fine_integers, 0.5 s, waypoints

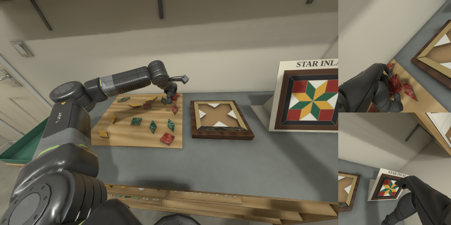R 600 -116 1228, 0 0 -100, 100 0 0, 96, tips 15 -12 123, 21 106 124, 4 106 125, -13 107 122, -28 104 102. L 551 363 924, 0 0 -100, -96 -29 0, 27, tips 17 -18 107, 16 -77 108, 7 -45 63, -11 -42 56, -22 -42 51. Base. Head 36 35. Camera 135 54 1290, 58 48 -66, 58 -81 -8
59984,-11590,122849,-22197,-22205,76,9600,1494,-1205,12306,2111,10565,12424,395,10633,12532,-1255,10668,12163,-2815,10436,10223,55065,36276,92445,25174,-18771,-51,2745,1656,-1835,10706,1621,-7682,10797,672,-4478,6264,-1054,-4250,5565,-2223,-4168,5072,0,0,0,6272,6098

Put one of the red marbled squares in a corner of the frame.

59978,-11598,122841,-22192,-22202,81,9600,1492,-1200,12307,2113,10562,12425,393,10631,12533,-1256,10666,12164,-2816,10434,10224,60657,25216,90808,26903,-16307,-28,1217,1701,-3019,10391,1812,-6439,10406,674,-4480,6255,-1076,-4273,5548,-2151,-4169,5148,-2,2,4,6272,6098
